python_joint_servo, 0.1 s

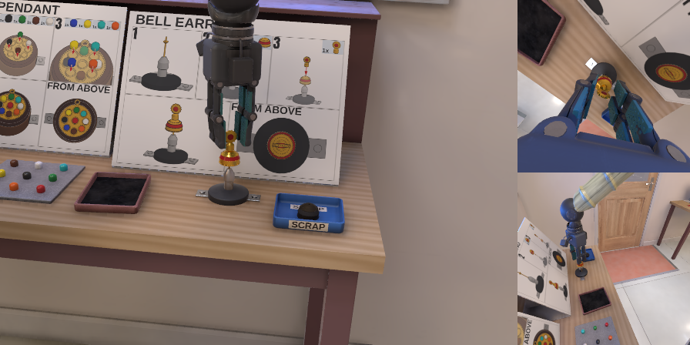R joints 133 13 40 105 -49 -53 -36, 700 1 116, 0 0 -100, 100 6 0, 30. Torso joints 523. Camera 454 -835 425, 31 86 -40, 95 -32 5
arm.servo_j([2.324, 0.229, 0.705, 1.827, -0.847, -0.918, -0.630])
arm.gripper.move(0.030)
torso.move(0.523)

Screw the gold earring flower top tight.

arm.servo_j([2.267, 0.288, 0.786, 1.828, -0.948, -0.981, -1.057])
